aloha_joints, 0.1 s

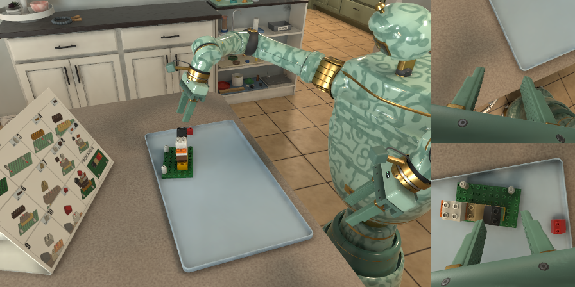R joints 121 67 -98 103 -125 100 12, 547 -384 154, 38 -5 -92, -12 -99 0, 48. L joints 77 59 -36 134 -125 111 -12, 427 195 187, 40 -41 -82, -71 -71 0, 50. Torso joints 283. Base. Camera 923 513 707, -40 -72 -57, -88 48 0
[1.346, 1.036, -0.630, 2.336, -2.184, 1.932, -0.205, 0.46, 2.109, 1.166, -1.706, 1.789, -2.188, 1.740, 0.206, 0.44, 0.283, 0.000, 0.000, 0.000]

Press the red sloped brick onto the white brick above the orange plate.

[1.346, 1.036, -0.630, 2.336, -2.184, 1.931, -0.205, 0.46, 2.115, 1.157, -1.720, 1.792, -2.252, 1.812, 0.340, 0.44, 0.283, 0.000, 0.000, 0.000]
